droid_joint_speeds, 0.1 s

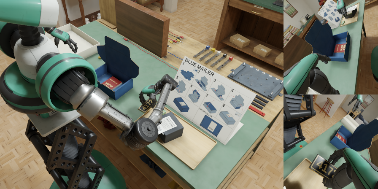R joints 31 48 -42 93 90 -78 -75, 401 -188 935, -1 -1 -100, -17 99 0, 45, tips 15 16 124, 24 76 125, 7 76 125, -10 42 56, -22 42 51. L joints 40 123 -74 128 139 -29 -72, 262 391 1041, 0 1 -100, -71 70 0, 96, tips 15 12 123, 24 -106 124, 6 -106 125, -10 -40 66, -22 -39 60. Torso joints 400. Base. Camera -191 -793 1847, 47 52 -71, 74 -67 0

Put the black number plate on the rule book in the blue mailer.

[0.11, -0.44, -0.24, 0.15, -0.44, 0.19, 0.61, 0.69, 0.000, 0.000, 0.000, 0.000, 0.000, 0.000, 0.000, 0.000, 0.000, 0.000, 0.000, 0.000, 0.000, 0.000, 0.000, -0.01, 0.01, 0.01, 0.02, -0.01, 0.01, 0.01, 0.00, 0.000, 0.000, 0.000, 0.000, 0.000, 0.000, 0.000, 0.000, 0.000, 0.000, 0.000, 0.000, 0.000, 0.000, 0.000, 0.000, 0.000, 0.000, 0.00]
